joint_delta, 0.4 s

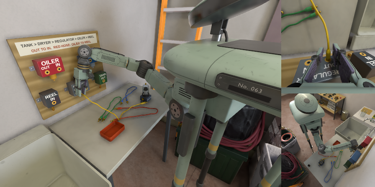R joints 12 101 -71 78 102 -95 51, 735 326 180, 2 28 -96, -32 91 25, 27. Torso joints 608. Base. Camera -76 476 577, 70 -52 -49, -60 -80 -1

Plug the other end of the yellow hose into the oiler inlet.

R505504506505504494504500 B500500500
